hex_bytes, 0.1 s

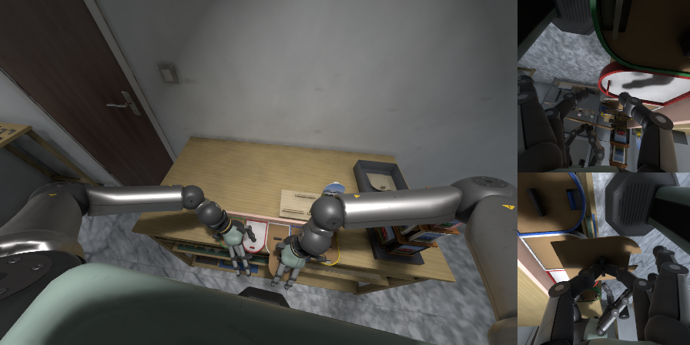R 81 653 155, -23 97 3, -14 0 -99, 0, tips 0 -11 143, 23 78 145, 0 7 145, -23 78 146. L -30 702 209, 56 80 -22, 20 12 97, 44, tips 0 32 144, 23 -99 132, 0 -31 146, -23 -98 133. Base. Head 11 50. Camera 743, 0 77 64, 100 0 0

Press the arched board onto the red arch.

72F75F8387D97D77EAFFF80080080080080080080080080080080080087782F7367C88597F8B7C8007C68038008008008008188028007EE7F7800800800800800
